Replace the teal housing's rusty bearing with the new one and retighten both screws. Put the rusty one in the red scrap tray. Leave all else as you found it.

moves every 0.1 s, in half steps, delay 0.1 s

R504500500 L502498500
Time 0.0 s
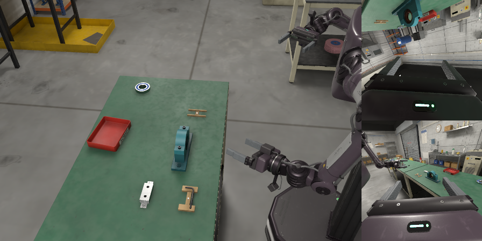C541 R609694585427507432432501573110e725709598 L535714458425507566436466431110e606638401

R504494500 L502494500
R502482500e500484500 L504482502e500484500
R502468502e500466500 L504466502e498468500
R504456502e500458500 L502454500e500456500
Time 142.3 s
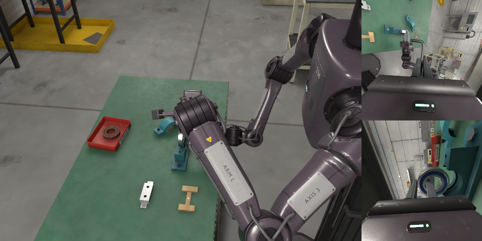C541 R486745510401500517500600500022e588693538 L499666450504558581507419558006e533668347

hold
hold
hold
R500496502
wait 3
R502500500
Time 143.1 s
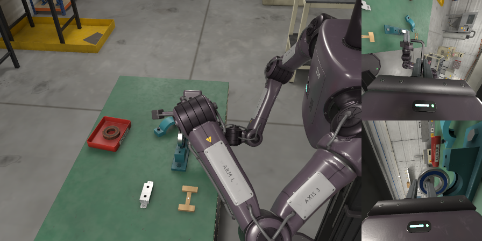C541 R486745510401500517500600500022e588693538 L499666450504558581507419558006e533668347

R504504500
R504506500
R504508500
R504508500
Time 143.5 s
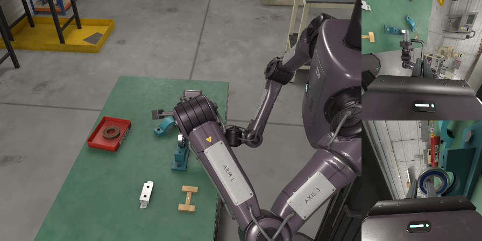C541 R486746510401500517500600501022e588694537 L499666450504558581507419558006e533668347

R502508500
R502508500
R502508498
R502508500
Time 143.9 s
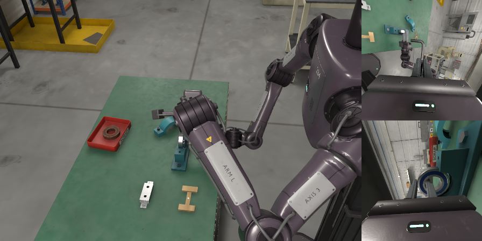C541 R486749510401500517500600500022e588695535 L499666450504558581507419558006e533668347

R502508500e489504489
R502508500
R502504500
R502502500
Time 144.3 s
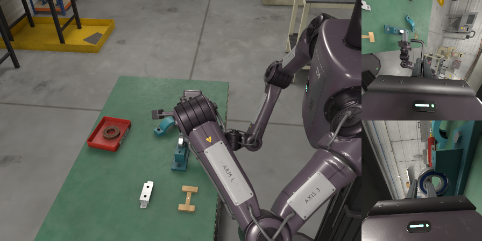C541 R486751510401500517500600500022e587696534 L499666450504558581507419558006e533668347

R502500500
hold
hold
R502500500500502500514
hold
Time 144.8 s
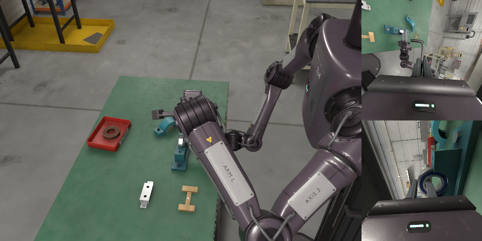C541 R486752510401500517500600500022e587696533 L499666450504558581507419558006e533668347

hold
hold
hold
hold
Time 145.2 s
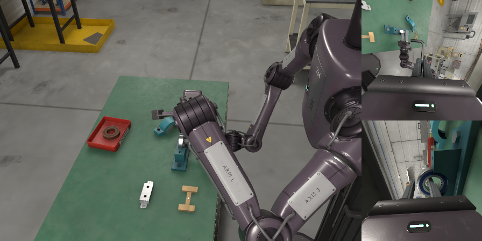C541 R486752510402500518500600500036e587696533 L499666450504558581507419558006e533668347

R504498500
R510498499
R516498497
R528498495
R536494495498498500500e529502511
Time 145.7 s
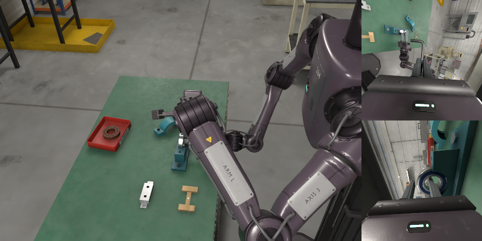C541 R488752510402500518500600500036e588696533 L499666450504558581507419558006e533668347

R536484501491496495500
R531468513485496487524
R514450527476494480500
R495438539465494473500
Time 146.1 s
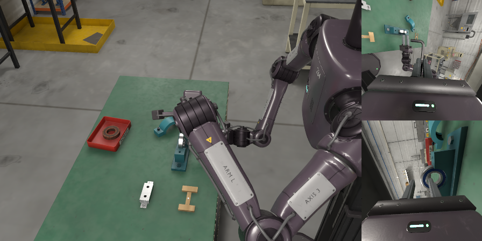C541 R495748511401506516505600494036e594692541 L499666450504558581507418557006e533668347

R480440548457494466500
R472454551454494462500
R471478553454496458500e509390559
R473498557452500454500
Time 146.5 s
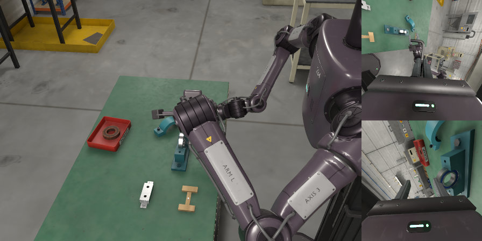C541 R491737521406534505530589465060e600670562 L499666450504558581507419558006e533668347

R473510561453506450500
R476520562457508448500
R478534564459512445500
R478548564459516441500
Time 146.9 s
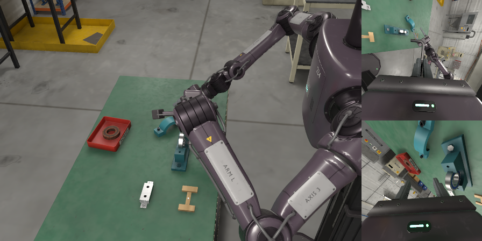C541 R484738534424564491555556438060e599656567 L499666450504558581507419558006e533668347

R481554554465516445500
R486556545471514450500e398522461
R491548533480512462500e404512458
R494530525490510475500
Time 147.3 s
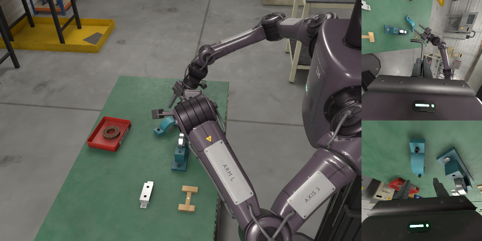C541 R479750547453585477560512421060e581660562 L499666450504558581507419558006e533668347

R501516512495504486500
hold
hold
R504498500502500500500
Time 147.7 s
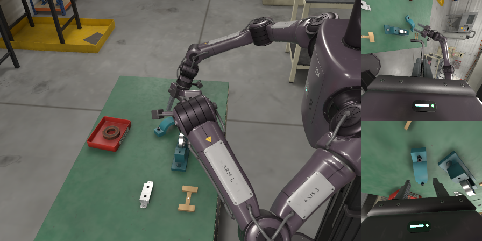C541 R478755551463589473558499418060e572661557 L499666450504558581507419558006e533668347

hold
R498506496
R493514493
R489524489502500500500
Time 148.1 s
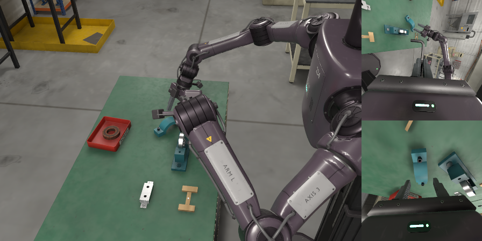C541 R478755551463589474558500418060e571661557 L499666450504558581507419558006e533668347

R487532489
R487534487
R489532489
R491524491
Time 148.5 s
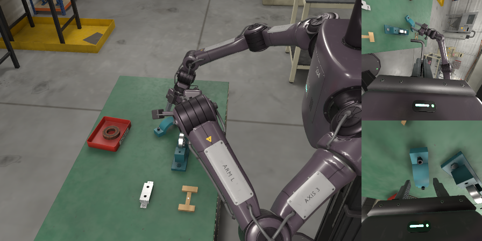C541 R475762549463589474558500418060e566665551 L499666450504558581507419558006e533668347

R495514494500500500460
R500506496500500500460
R504500496500500500460
hold
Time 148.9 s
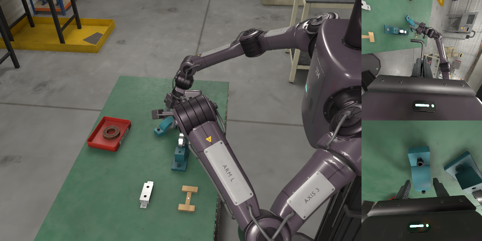C541 R473767548463589474558500418060e562667547 L499666450504558581507419558006e533668347

hold
R504496498500500500460
R502496498502500500490
R504496498502500500490
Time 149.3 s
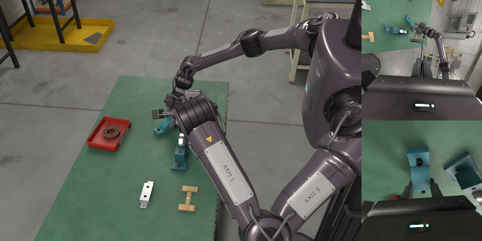C541 R473767548463589474558500418040e562667547 L499666450504558581507419558006e533668347

R504496498500500500490
hold
hold
hold
